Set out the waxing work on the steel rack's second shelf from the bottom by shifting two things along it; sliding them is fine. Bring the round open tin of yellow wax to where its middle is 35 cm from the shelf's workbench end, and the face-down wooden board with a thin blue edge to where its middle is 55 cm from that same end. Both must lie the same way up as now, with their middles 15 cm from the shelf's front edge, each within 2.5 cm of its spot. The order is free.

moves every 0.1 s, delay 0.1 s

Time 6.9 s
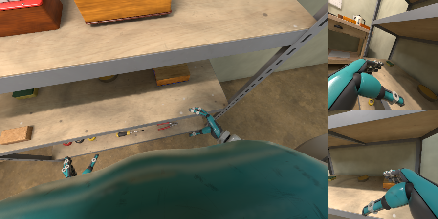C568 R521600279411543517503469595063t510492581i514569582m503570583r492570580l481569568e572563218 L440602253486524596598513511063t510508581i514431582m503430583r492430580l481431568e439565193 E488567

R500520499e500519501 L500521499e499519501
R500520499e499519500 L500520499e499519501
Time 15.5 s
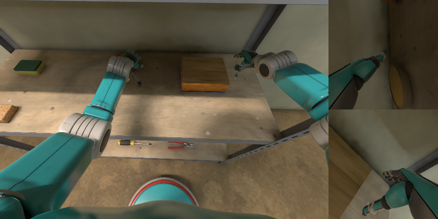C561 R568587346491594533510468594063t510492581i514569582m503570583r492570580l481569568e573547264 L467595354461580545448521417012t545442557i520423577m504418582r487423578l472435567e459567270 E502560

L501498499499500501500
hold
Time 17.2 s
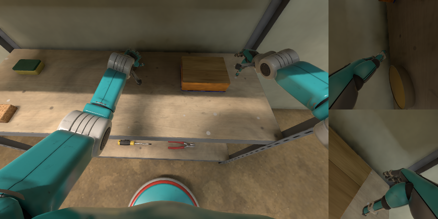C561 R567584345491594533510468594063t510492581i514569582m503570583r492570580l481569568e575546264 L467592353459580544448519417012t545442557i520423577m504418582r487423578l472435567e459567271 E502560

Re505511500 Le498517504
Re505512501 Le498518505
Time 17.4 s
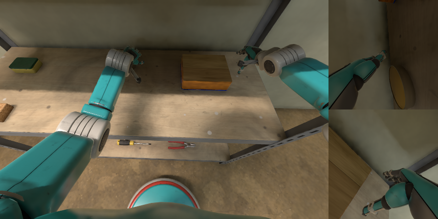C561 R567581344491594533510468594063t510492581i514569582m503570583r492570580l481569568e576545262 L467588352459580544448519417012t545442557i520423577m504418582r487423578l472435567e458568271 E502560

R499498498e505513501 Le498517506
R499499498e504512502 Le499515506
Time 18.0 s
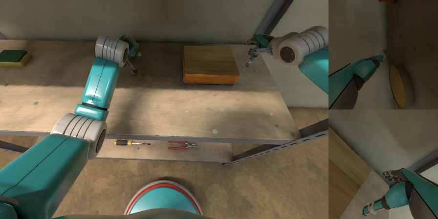C561 R567570341491594533510468594063t510492581i514569582m503570583r492570580l481569568e579540259 L467577349459580544447519417012t545442557i520423577m504418582r487423578l472435567e457566270 E502560

hold
hold
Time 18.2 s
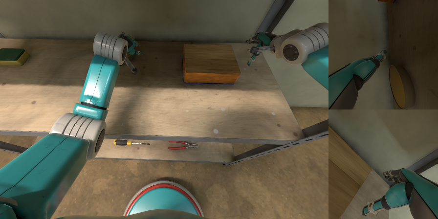C561 R567569340491594533510468594063t510492581i514569582m503570583r492570580l481569568e579539258 L467576349459580544447519417012t545442557i520423577m504418582r487423578l472435567e457566270 E502560

hold
L500505505500501500500
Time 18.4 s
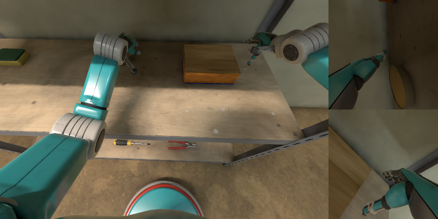C561 R567569340491594533510468594063t510492581i514569582m503570583r492570580l481569568e579540259 L467576349459580544448519417012t545442557i520423577m504418582r487423578l472435567e457566270 E502560

L501511511e500489509
L501517518
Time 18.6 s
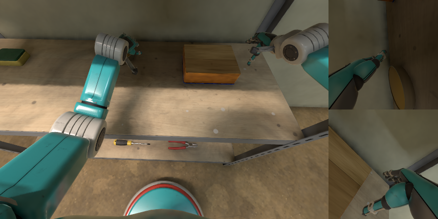C561 R567569340491594533510468594063t510492581i514569582m503570583r492570580l481569568e579540259 L467579351459580544447519417012t545442557i520423577m504418582r487423578l472435567e457564271 E502560

L500521522500501500500
L501521519
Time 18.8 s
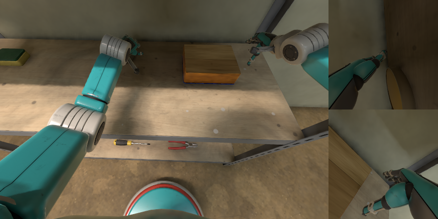C561 R567569340491594533510468594063t510492581i514569582m503570583r492570580l481569568e579540259 L467582355459580544447518417012t545442557i520423577m504418582r487423578l472435567e457562273 E502560

L500518511
L496512503
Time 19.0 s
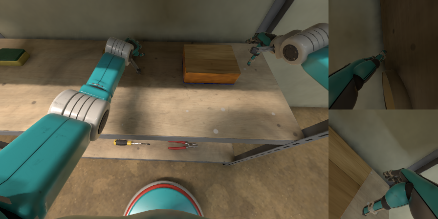C561 R567569340491594533510468594063t510492581i514569582m503570583r492570580l481569568e579540258 L468588360459580545446519418012t545442557i520423577m504418582r487423578l472435567e463553278 E502560

L491506498500499499500e509474509
L487501495500497499500e497497502
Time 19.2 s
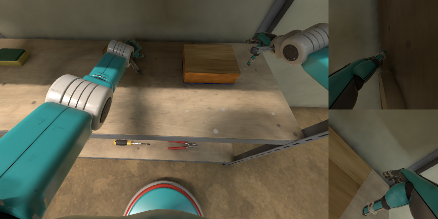C561 R567569340491594533510468594063t510492581i514569582m503570583r492570580l481569568e579540258 L466589361460580545446519418012t545442557i520423577m504418582r487423578l472435567e465547280 E502560

L482499494500496500500e489510497
L475499494500494500500e487507497
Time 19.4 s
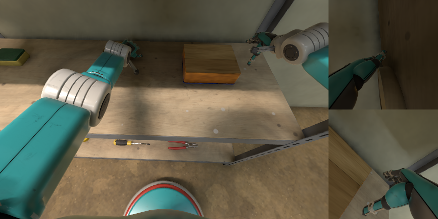C561 R567569340491594533510468594063t510492581i514569582m503570583r492570580l481569568e579540258 L463589361458580544449519416012t545442557i520423577m504417582r487423578l472435567e462549280 E502560

L469499494499493500500e488500500
L466498493498493500500e491493502
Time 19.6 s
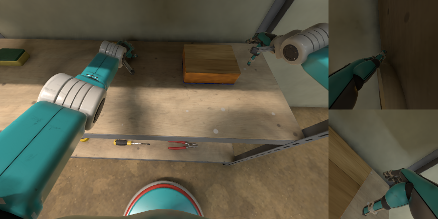C561 R567569340491594533510468594063t510492581i514569582m503570583r492570580l481569568e579539258 L458589361457580542452519414012t545442557i520423577m504417581r487423578l472435567e461549280 E502560

L466497492498492500500e494487504
L466497490497492500500m500502501e490491502
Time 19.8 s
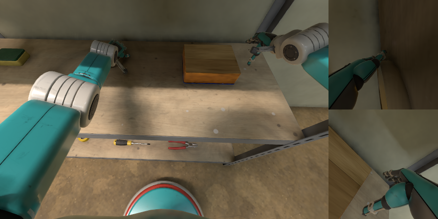C561 R567569340491594533510468594063t510492581i514569582m503570583r492570580l481569568e579540258 L449589360454581537458517411012t545442557i520423577m504417581r487423578l472435567e458547280 E502560

L465497489496492500500e488496501
L466497488496492499500e488497500
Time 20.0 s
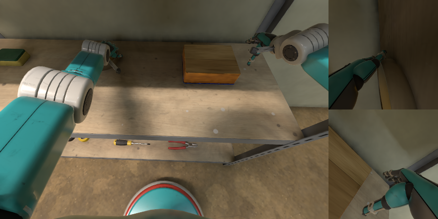C561 R567569340491594533510468594063t510492581i514569582m503570583r492570580l481569568e579540258 L441589359452582532464515408012t545442557i520423577m504417582r487423578l472435567e455546281 E502560

L469496488496493499500t501501501e489498499
L475496488496494500500e490500498
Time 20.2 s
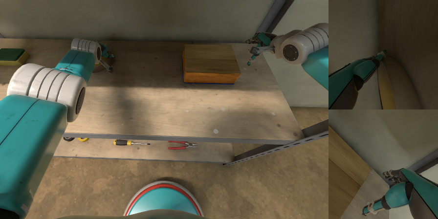C561 R567569340491594533510468594063t510492581i514569582m503570583r492570580l481569568e579540258 L436589358451583528468513406012t545442557i520423577m504418582r487423578l472435567e454545281 E502560

L483498489497496500500t499500500e490502497
L491499492t499499500e494503498
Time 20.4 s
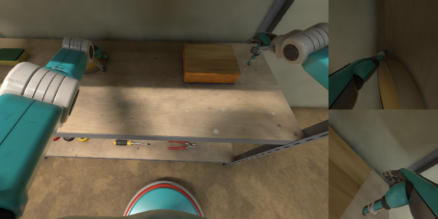C561 R567569340491594533510468594063t510492581i514569582m503570583r492570580l481569568e580540258 L431588356450583524471510405013t546443557i520423577m504418582r487423578l472435567e451545280 E502560

Le498502499
hold
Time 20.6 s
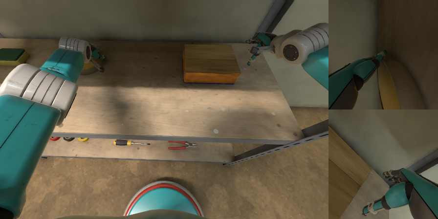C561 R567569340491594533510468594063t510492581i514569582m503570583r492570580l481569568e580539258 L429588355450584523472509404012t546442557i520423577m504418582r487423578l472435567e450545280 E502560

L501498495
hold
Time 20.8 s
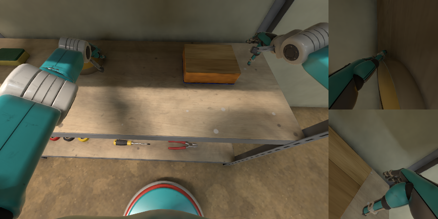C561 R567569340491594533510468594063t510492581i514569582m503570583r492570580l481569568e580539258 L430588355450584523472509404012t546442557i520423577m504418582r487423578l472435567e450545280 E502560

L500498494e495506497
L495498492500499499500e486512492
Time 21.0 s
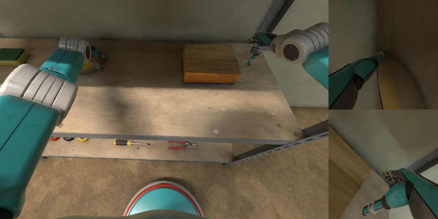C561 R567569340491594533510468594063t510492581i514569582m503570583r492570580l481569568e580540258 L430588355450584523472509404011t546442557i520423577m504418582r487423578l472435567e449545280 E502560

L490498487e478517487
L485498481500498500500e472518481
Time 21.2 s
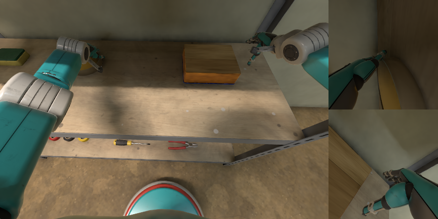C561 R567569340491594533510468594063t510492581i514569582m503570583r492570580l481569568e580539258 L427588353451584522473509404012t545442557i520423577m504418582r487423578l472435567e443550276 E502560

L481497476
L478498473501498500500
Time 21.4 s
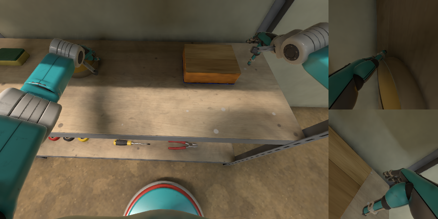C561 R567569340491594533510468594063t510492581i514569582m503570583r492570580l481569568e580539258 L423588349450584521475509404012t545442557i520423577m504418582r487423578l472435567e436553271 E502560

L476498472501498500500
L476499472500498500500
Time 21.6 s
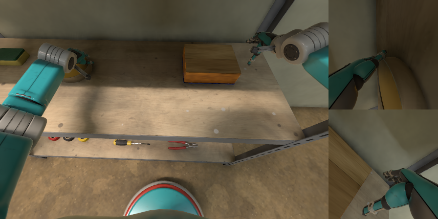C561 R567569340491594533510468594063t510492581i514569582m503570583r492570580l481569568e580539258 L418588343449584521476510403012t545442557i520423577m504418582r487423578l472435567e429555265 E502560

L476499473500497500500
L475499473500497500500
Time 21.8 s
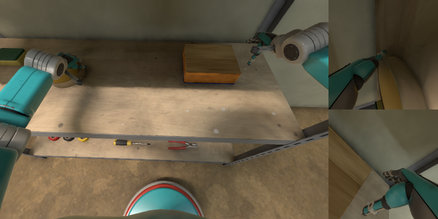C561 R567569340491594533510468594063t510492581i514569582m503570583r492570580l481569568e580539258 L413588338449584520478510403012t545442557i520423577m504418582r487423578l472435567e424556260 E502560

L475499473500497500500
L477499475
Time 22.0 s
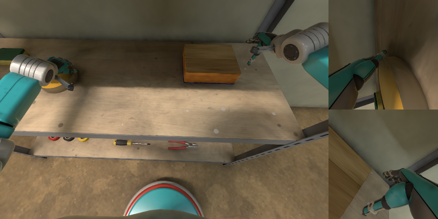C561 R567569340491594533510468594063t510492581i514569582m503570583r492570580l481569568e580539259 L408587333449584519480510403012t545442557i520423577m504418582r487423578l472435567e422555257 E502560

L480500478500498500500
L484500483
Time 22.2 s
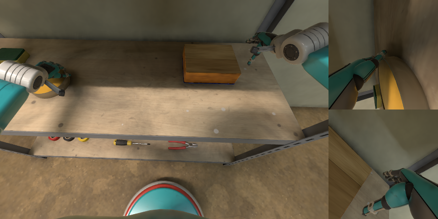C561 R567569340491594533510468594063t510492581i514569582m503570583r492570580l481569568e580540259 L402588327448584518481510402011t545442557i520423577m504418582r487423578l472435567e417553250 E502560

L489500488500499500500
L495499493500499500500
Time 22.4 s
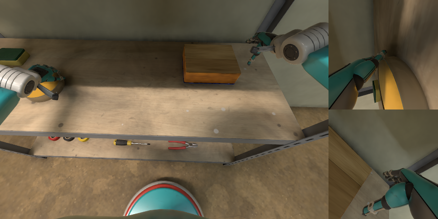C561 R567569340491594533510468594063t510492581i514569582m503570583r492570580l481569568e580540259 L400588325448584518482510402011t545442557i520423577m504418582r487423578l472435567e415552248 E502560

L499499496
hold
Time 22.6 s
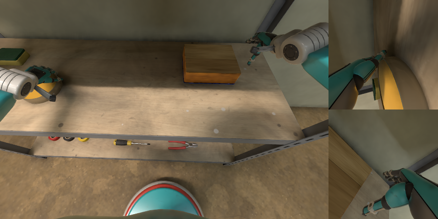C561 R567569340491594533510468594063t510492581i514569582m503570583r492570580l481569568e580540259 L400588324448584518483510402011t545442557i520423577m504418582r487423578l472435567e415552248 E502560

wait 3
L501500499m499500500
L502500500
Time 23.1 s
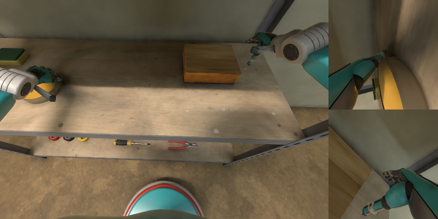C561 R567569340491594533510468594063t510492581i514569582m503570583r492570580l481569568e580540259 L400588324448584518483510402011t545442557i520423577m504418582r487423578l472435567e415552248 E502560

hold
hold
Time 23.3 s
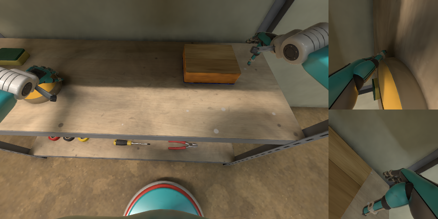C561 R567569340491594533510468594063t510492581i514569582m503570583r492570580l481569568e580540259 L400588325448584518483510402011t545442557i520423577m503418582r487423578l472435567e415552248 E502560

Lm501500500
hold
L502496500
L504490502
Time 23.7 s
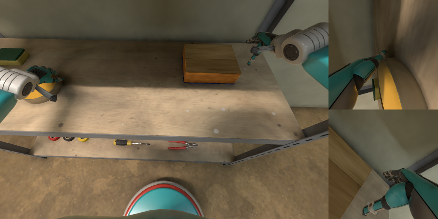C561 R567569340491594533510468594063t510492581i514569582m503570583r492570580l481569568e580540259 L400588325448584518483510402011t545442557i520423577m504418582r487423578l472435567e415552248 E502560

L507482503
L511474504
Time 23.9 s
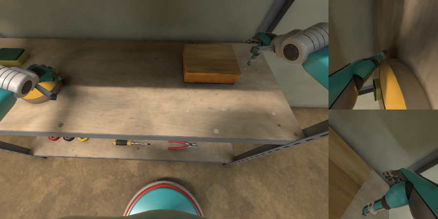C561 R567569340491594533510468594063t510492581i514569582m503570583r492570580l481569568e580540259 L401585326448584518483510402011t545442557i520423577m504418582r487423578l472435567e415551249 E502560

L516476504500501499500
L519487503500502498500
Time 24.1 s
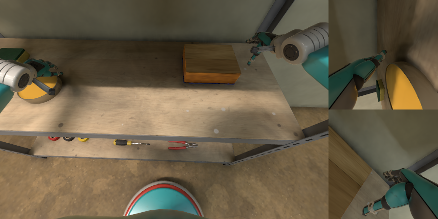C561 R567569340491594533510468594063t510492581i514569582m503570583r492570580l481569568e580540259 L404579327448584518482510402011t545442557i520423577m504418582r487423578l472435567e415550250 E502560

L526497502500504495500
L536500503501505493500
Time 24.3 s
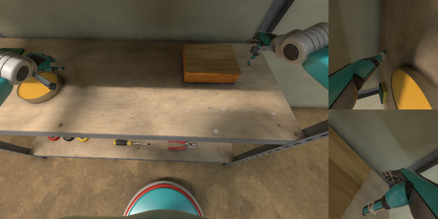C561 R567569340491594533510468594063t510492581i514569582m503570583r492570580l481569568e580540259 L407578328450585518481510402011t545442557i520423577m504418582r487423578l472435567e415550250 E502560

L544501503501506492500
L549500503501508491500
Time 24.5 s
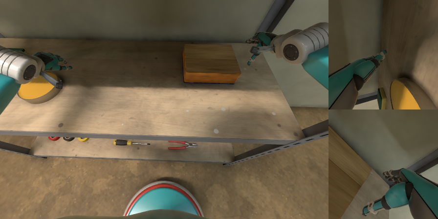C561 R567569340491594533510468594063t510492581i514569582m503570583r492570580l481569568e580540259 L414578328455587520478511403011t545442557i520423577m504418582r487423578l472435567e416552251 E502560

L551500502501508490500
L552500501501508490500
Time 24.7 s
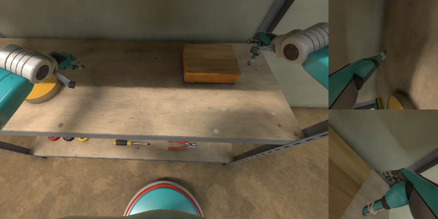C561 R567569340491594533510468594063t510492581i514569582m503570583r492570580l481569568e580540259 L428578329464590524472514405011t545442557i520423577m504418582r487423578l472435567e420555254 E502560

L552499500501508490500
L552499500501508490500
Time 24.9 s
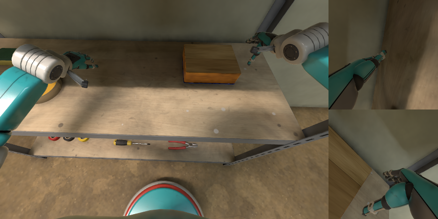C561 R567569340491594533510468594063t510492581i514569582m503570583r492570580l481569568e580540259 L439579330472592526468517407011t545442557i520423577m504418582r487423578l472435567e423558256 E502560

L552499498501508490500
L552499497501508490500e518509512
